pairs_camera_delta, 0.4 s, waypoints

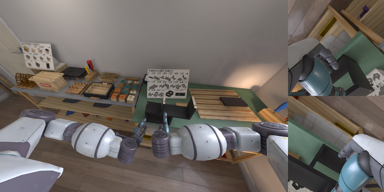R 136 178 668, 19 -59 78, -2 79 61, 84, tips 21 -13 152, 22 128 153, 8 54 95. L 1 197 688, 44 -63 64, 0 -71 -70, 50, tips 21 -22 153, 30 -93 155, 6 -93 155. Base. Camera 756, 0 -71 -71

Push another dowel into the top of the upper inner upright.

R: position x=+2 y=-17 z=-13 rotation rx=-2.8 ry=-0.4 rz=+4.2 grip=-15 thumb thumb_x=+0 thumb_y=+12 thumb_z=+1 index index_x=-1 index_y=-12 index_z=+2 middle middle_x=+0 middle_y=+0 middle_z=-2 | L: position x=+0 y=+0 z=+0 grip=+1 thumb thumb_x=+0 thumb_y=+0 thumb_z=+0 index index_x=+0 index_y=+0 index_z=+0 middle middle_x=+0 middle_y=+0 middle_z=-1 | base forward=+0 left=+0 turn_left=+0.0
